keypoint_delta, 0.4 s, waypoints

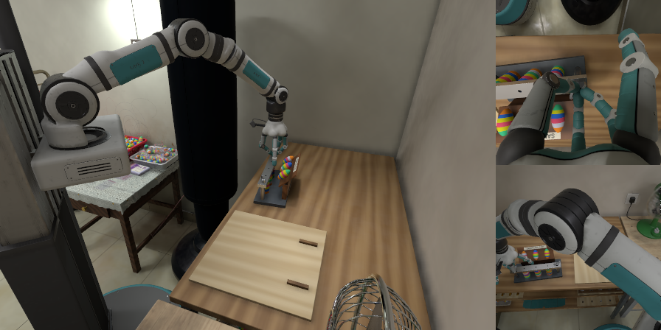R 114 506 1081, 0 100 0, 97 0 25, 3, tips 0 -10 140, 90 -29 145, 8 7 140, -5 7 139, -91 -29 145. Camera 612, 0 46 89, 100 -1 0

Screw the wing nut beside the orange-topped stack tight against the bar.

R500501500476499493525499506t500488507i522493485m505511506r491512508l479493485
